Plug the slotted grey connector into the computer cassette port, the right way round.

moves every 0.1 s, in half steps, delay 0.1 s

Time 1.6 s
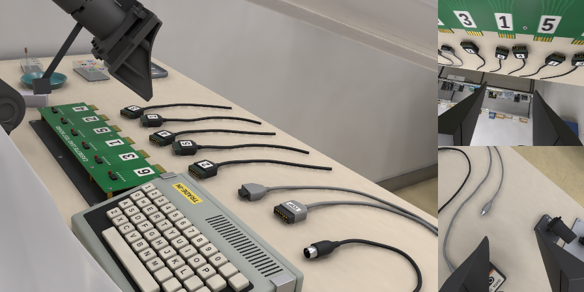C525 R567560309538586534592468478075 L476560434572563530465496593075

hold
L510498496497500500500
L526494486494498503496
L553492465487496507500
L583488442480496508496
L609492414473494515500
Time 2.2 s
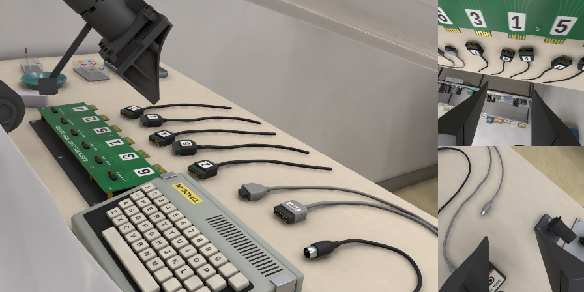C525 R567560309538586534592468478075 L483561428569567526463502593067

L627502390471492522497
L642510376471490528500
L645518371477490531496
L640528378483488534500
L630538384490488532497
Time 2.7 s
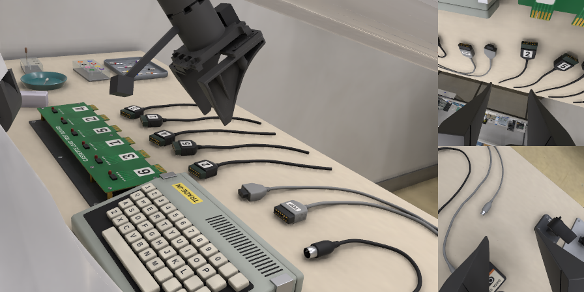C525 R567560309538586534592468478075 L510562407557581517456513589060

L610548401495488532500
L589556419501490530500
L562558443505490526500
L537552464508492520497
L519542479510494513500
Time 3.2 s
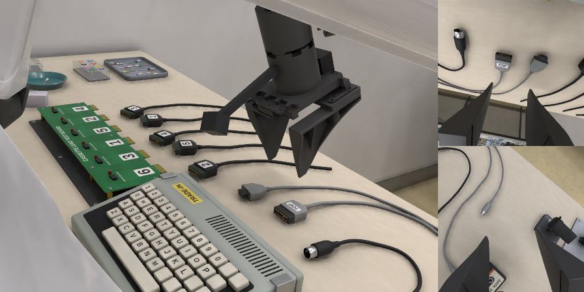C525 R567560309538586534592468478075 L531571389539590518447506584054

L511532489
L506520494504498504500
L506510497
hold
hold
L504514496504500499493
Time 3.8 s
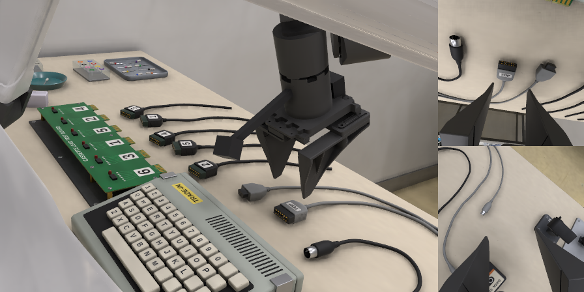C525 R567560309538586534592468478075 L532576388535591522445501584054

L504524493
L506536492506500494500
L503546492506500494500
L502550493
L500544494504500499500
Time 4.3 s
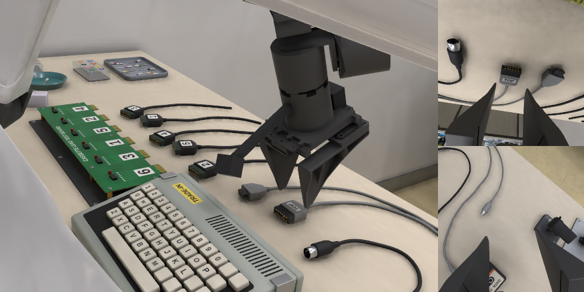C525 R567560309538586534592468478075 L534580386538589524445501584047

L500534497
L499528499
hold
L497518500
hold
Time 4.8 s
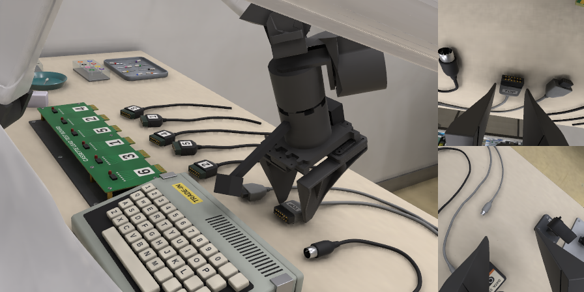C525 R567560309538586534592468478075 L534584386540589524445502584047

L497514500501498501460
L497514500501498501460
L494514500503500503460
L494514500503500503490
L494514500503500503490
L496514501503500503490
hold
hold
L494514500
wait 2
L496494499501500499500
L493474496500500497500
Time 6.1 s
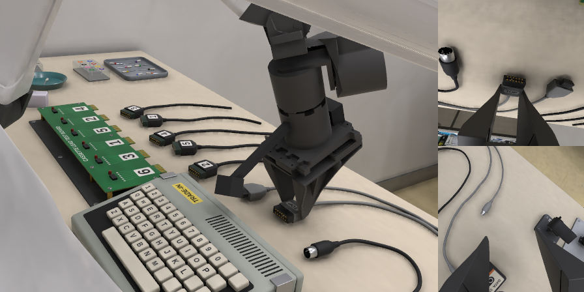C525 R567560309538586534592468478075 L534584386540588524445502584029

L468468495
L441466493501500499500
L422468489
L422474483501500496500
L431486481
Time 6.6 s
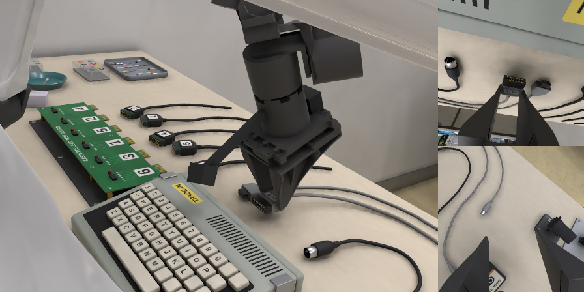C525 R567560309538586534592468478075 L525580384540588524445502584029

L441496482
L461500488
L477500491
hold
hold
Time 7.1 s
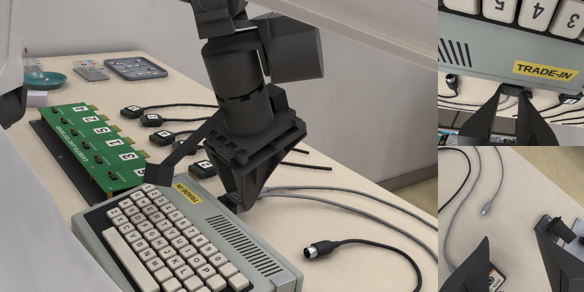C525 R567560309538586534592468478075 L515580381540588524446502584029

hold
L496496493
L490498487
L485500487500500497500
L486498491
L490496496
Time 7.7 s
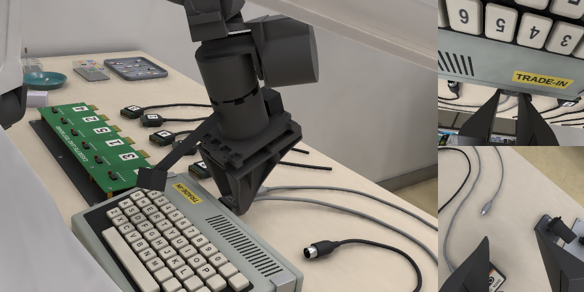C525 R567560309538586534592468478075 L514580379540588524446502584029

hold
L497496500501500499500
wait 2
L494494497
L490496496
L479502493497502506500
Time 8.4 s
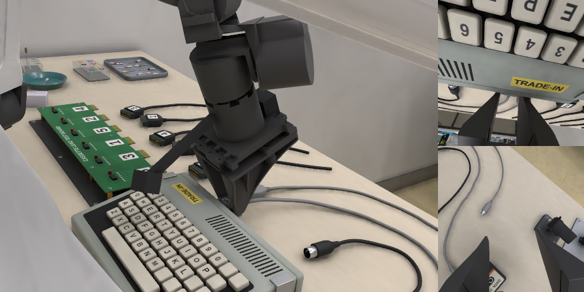C525 R567560309538586534592468478075 L513580379540588525445502584029

L466508491493504510500
L465508490493504513500
L466508491494504511500
L466508494
hold
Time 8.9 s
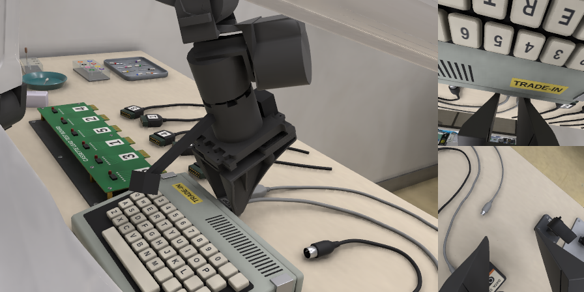C525 R567560309538586534592468478075 L512580378541588523446503584029

L459510492494504517500
L420522483491508534500
L372534474487512552500
L331538464482516568500
L291542457482520585500
L255540457480522600500
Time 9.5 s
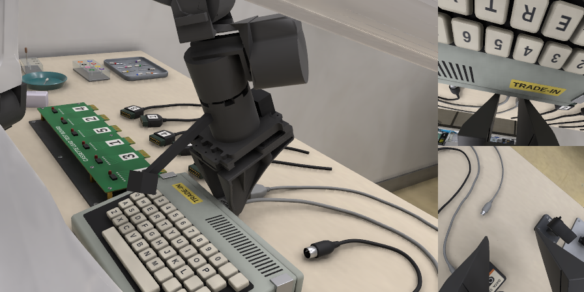C525 R567560309538586534592468478075 L511581377540589521446505584029

L222536458479524616500
L222534463481524616500
L232534468483522611500
L283534477489520592500
L342532489496516565500
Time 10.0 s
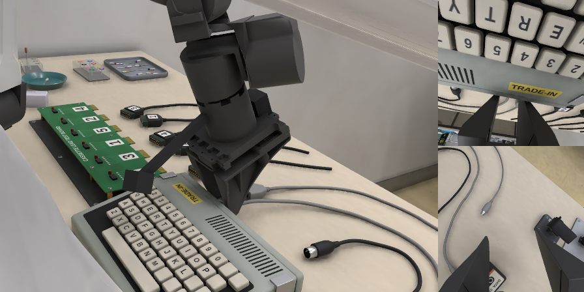C525 R567560309538586534592468478075 L510581376540589520446506584029

L404524499499510540500
L459514506504504516500
L497498511506500500500
L524484516507496487500
L528482515507496487500
L528484512506496486500
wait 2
L513496502504502496500
L501506496501504504521
L499506499501504504500
L499506499
hold
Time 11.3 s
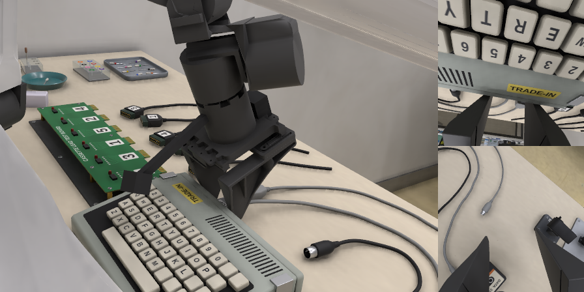C525 R567560309538586534592468478075 L511581378541589522446504584050

L503500500501502501504
L507484504500500500500
L513460507500500497513
L520432512
L525408517500498494508
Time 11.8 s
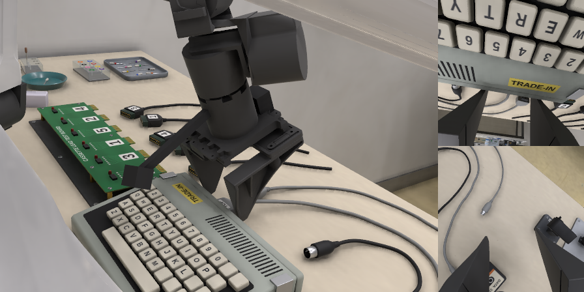C525 R567560309538586534592468478075 L511578378540589523446503584067

L528398520500498497500
L528402520501500499500
L524418516
L520440512
L513468507
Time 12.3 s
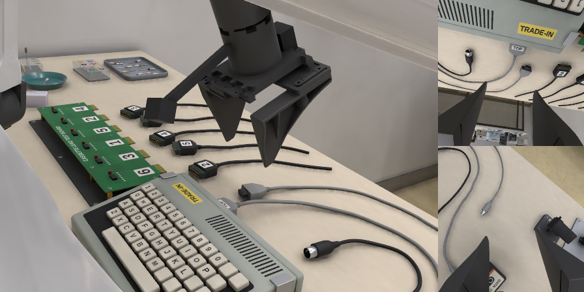C525 R567560309538586534592468478075 L517560382542588524446503584075

hold
L501498501
hold
hold
hold
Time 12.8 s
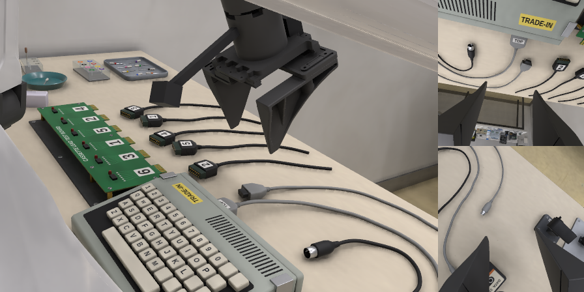C525 R567560309538586534592468478075 L517558383541588524446503584075

hold
hold
hold
hold
hold
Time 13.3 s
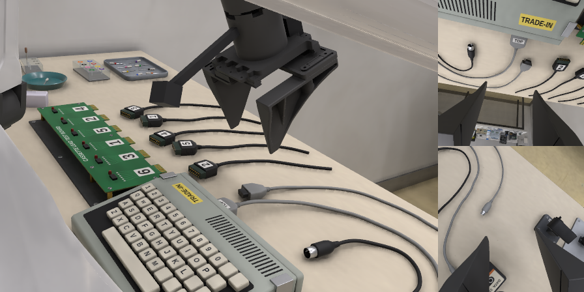C525 R567560309538586534592468478075 L517558383541588524446503584075

done
